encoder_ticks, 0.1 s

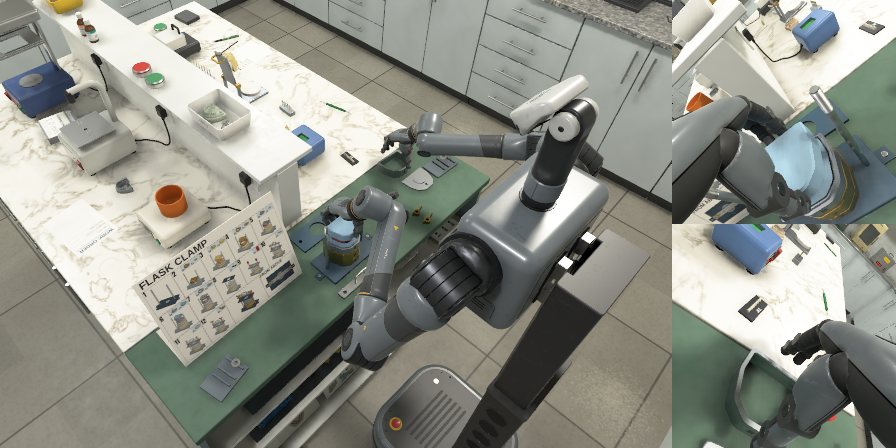R joints 25 50 -42 79 33 -42 40, 646 -350 961, 0 -1 -100, 100 -4 0, 95, tips 17 -9 123, 29 102 125, 6 102 125, -18 102 121. L joints 15 23 -48 116 -4 -85 56, 497 48 1055, 1 0 -100, -100 0 -1, 66, tips 17 -6 124, 27 -88 125, 6 -88 125, -16 -88 121. Torso joints 867. Base. Camera -144 700 2180, 46 -44 -78, -69 -72 0
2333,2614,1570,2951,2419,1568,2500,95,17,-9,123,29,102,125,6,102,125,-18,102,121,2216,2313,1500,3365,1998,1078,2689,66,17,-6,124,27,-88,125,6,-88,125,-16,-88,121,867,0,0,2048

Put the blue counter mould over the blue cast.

2332,2615,1570,2952,2419,1567,2500,95,17,-9,124,28,103,125,6,103,125,-18,103,121,2214,2311,1498,3358,1992,1082,2695,51,19,-32,122,26,-73,124,6,-81,123,-16,-84,121,867,0,0,2048
